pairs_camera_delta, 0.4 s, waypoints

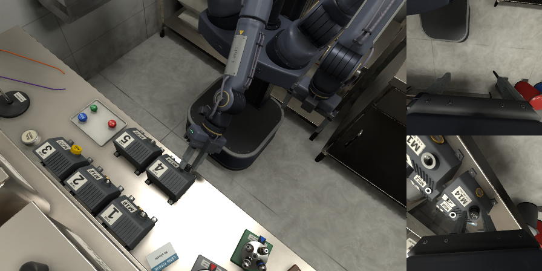R -42 87 827, -51 80 31, 75 23 62, 32. L 293 -57 837, -8 49 87, 76 59 -26, 110. Camera 840, 8 -49 -87

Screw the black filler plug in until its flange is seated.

R: position x=-1 y=-1 z=+0 rotation rx=+28.3 ry=-44.5 rz=-17.2 | L: position x=-1 y=+0 z=+0 rotation rx=-0.1 ry=+0.0 rz=+0.0
